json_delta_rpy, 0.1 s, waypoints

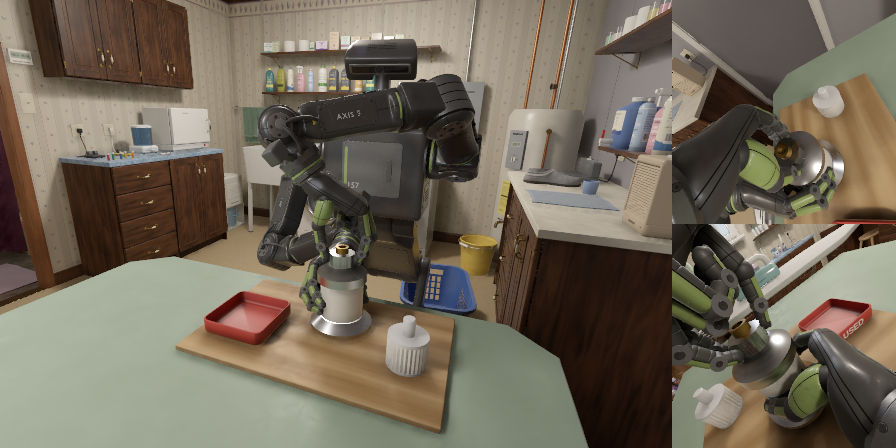R 508 75 53, 68 61 -41, 67 -74 0, 63, tips 15 9 124, 23 85 125, 7 87 126, -10 43 56, -22 42 51. L 507 74 137, 1 1 -100, 28 -96 -1, 34, tips 17 -21 124, 24 -70 126, 6 -69 125, -10 -43 56, -22 -42 51. Base. Camera 1017 256 355, -89 -34 -29, -36 93 2

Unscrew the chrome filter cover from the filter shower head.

{"right": {"position": {"x": 0.6, "y": -0.1, "z": -0.9}, "grip": 0.50, "thumb": {"thumb_x": 4.6, "thumb_y": 57.0, "thumb_z": -20.9}, "index": {"index_x": -2.6, "index_y": -33.7, "index_z": -7.8}, "middle": {"middle_x": -1.0, "middle_y": -30.7, "middle_z": -7.5}, "ring": {"ring_x": -0.5, "ring_y": -0.5, "ring_z": 0.4}, "little": {"little_x": 1.1, "little_y": -1.7, "little_z": 0.5}}, "left": {"position": {"x": 0.2, "y": 0.2, "z": 0.5}, "rotation": {"roll": 0.0, "pitch": 0.1, "yaw": 0.1}, "grip": 0.20, "thumb": {"thumb_x": 1.8, "thumb_y": -29.1, "thumb_z": -9.2}, "index": {"index_x": -1.4, "index_y": 15.7, "index_z": -4.3}, "middle": {"middle_x": -0.5, "middle_y": 13.8, "middle_z": -5.1}, "ring": {"ring_x": -0.1, "ring_y": -0.3, "ring_z": -0.2}, "little": {"little_x": 0.4, "little_y": 0.0, "little_z": 0.0}}, "base": {"forward": -0.3, "left": 0.0, "turn_left": 0.0}}
